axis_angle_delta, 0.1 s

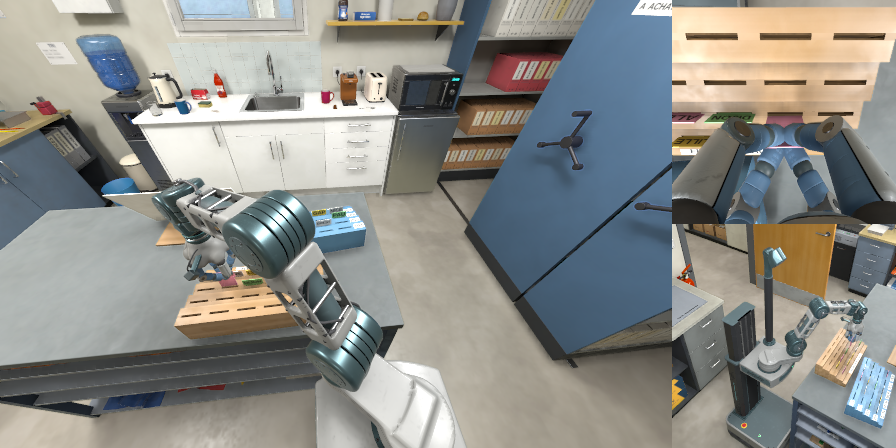R 422 449 142, 0 0 -100, 68 73 0, 3, tips 0 -10 157, 12 0 157, 0 11 157, -11 0 157. Base. Camera 21 156 704, 71 -6 -70, -9 -100 0

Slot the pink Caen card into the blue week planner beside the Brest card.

position: 1.6 -2.4 2.7; rotation: -0.40 0.27 0.88 0.3; gripper: 0.0; thumb: 0.0 1.0 -0.5; index: -1.4 0.0 -0.8; middle: 0.0 -1.6 -0.9; ring: 1.6 0.0 -0.9
base: 0.0 0.0 0.0
